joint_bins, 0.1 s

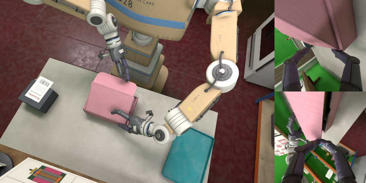R joints 106 4 -114 126 -38 -46 3, 349 57 161, 47 59 -66, -79 -4 -61, 0, tips 0 -6 145, 0 5 147. L joints 85 23 -115 54 -19 50 42, 520 91 104, -1 -81 -58, 32 55 -77, 64, tips 0 41 146, 0 -40 147. Torso joints 479. Base. Camera 650 189 854, -35 -9 -93, -39 92 6

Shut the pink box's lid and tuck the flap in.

122 130 128 125 131 126 132 1 128 128 128 128 128 128 130 128 126 131 128 126 125 130 128 128 128 128 128 128 128 128 128 128
